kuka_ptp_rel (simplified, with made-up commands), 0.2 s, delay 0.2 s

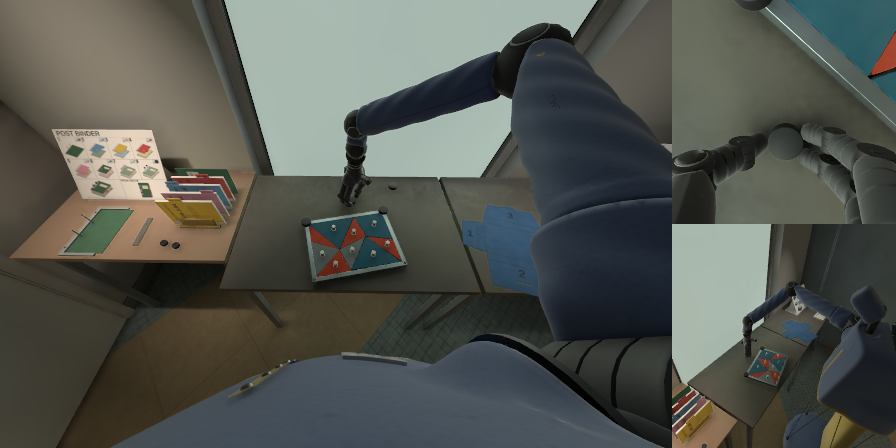R joints 97 24 -127 88 -56 8 23, 830 -160 22, 0 0 -100, -65 76 0, 35, tips 0 -30 176, 15 28 178, -15 28 178. Torso joints 739. Base. Camera 132 -13 767, 60 -6 -80, -11 -99 0

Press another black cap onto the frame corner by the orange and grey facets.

GRIP(18.5)
SET_thumb({thumb_x 0.0, thumb_y 6.6, thumb_z -1.8})
SET_index({index_x 0.0, index_y -6.2, index_z -1.0})
SET_middle({middle_x 0.0, middle_y -1.6, middle_z -0.7})
